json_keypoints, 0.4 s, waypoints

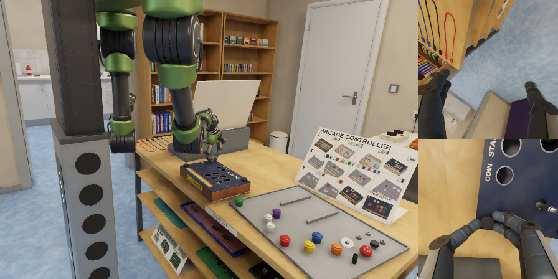R 523 192 873, -2 -1 -100, -98 -19 2, 19, tips 0 -21 144, 12 15 145, -12 15 146. L 166 595 941, 16 53 -83, -85 -36 -39, 126, tips 0 75 145, 12 -74 147, -12 -74 147. Base. Camera -235 -837 1366, 55 78 -29, 82 -57 4
{"right": {"points": [524.8, 193.8, 993.5, 541.8, 196.1, 873.1, 503.5, 188.6, 873.9], "thumb": [0.0, -21.0, 143.5], "index": [11.5, 15.5, 145.4], "middle": [-11.5, 14.6, 145.5]}, "left": {"points": [146.2, 532.0, 1040.9, 103.5, 569.3, 912.3, 227.7, 621.3, 969.2], "thumb": [0.0, 75.2, 145.4], "index": [11.5, -74.1, 146.5], "middle": [-11.5, -74.1, 146.5]}, "base": [0.0, 0.0, 0.000]}

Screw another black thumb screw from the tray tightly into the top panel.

{"right": {"points": [524.6, 192.6, 994.6, 533.4, 195.7, 874.5, 514.3, 189.6, 874.6], "thumb": [0.0, 1.7, 134.1], "index": [11.5, -3.0, 137.6], "middle": [-11.5, -3.7, 137.7]}, "left": {"points": [146.3, 532.3, 1040.6, 103.6, 569.7, 912.1, 227.8, 621.6, 968.9]}, "base": [0.2, 0.2, 0.001]}
